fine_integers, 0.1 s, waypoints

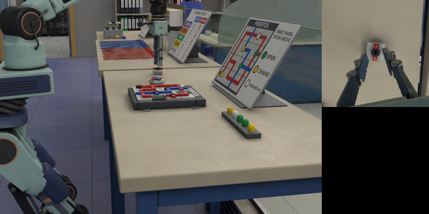R 643 288 915, -1 0 -100, 14 99 0, 38. Base. Camera -114 -1401 1217, 40 88 -27, 91 -42 0
64252,28772,91530,-2235,-31249,-17,3842,0,0,0

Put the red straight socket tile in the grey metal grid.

64214,28873,90458,-2366,-31206,-70,3842,50,9,1
